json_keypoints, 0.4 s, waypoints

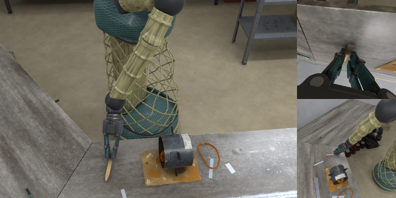R 476 -791 35, 39 -59 -71, 84 54 1, 15. Camera 1107 -1312 1191, -44 54 -71, 77 64 1
{"arm": {"points": [429.2, -720.3, 119.5, 461.4, -800.8, 34.8, 490.6, -781.9, 35.0]}}

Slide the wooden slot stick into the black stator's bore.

{"arm": {"points": [424.2, -731.1, 139.7, 476.0, -799.2, 54.9, 490.4, -785.4, 55.1]}}
